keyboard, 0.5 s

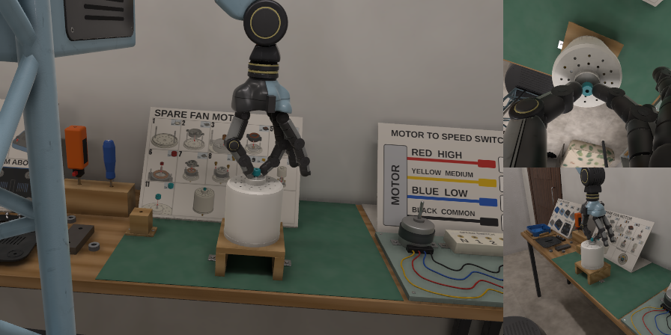R 28 276 851, 0 100 -1, 96 0 28, 12, tips 0 -19 176, 30 95 176, 0 17 178, -30 96 176. Base. Camera 1285, 2 32 95, 100 -6 0

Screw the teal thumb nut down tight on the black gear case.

> r2 x12 thumb 0 6 -4 index 0 -1 0 middle 0 -10 -6
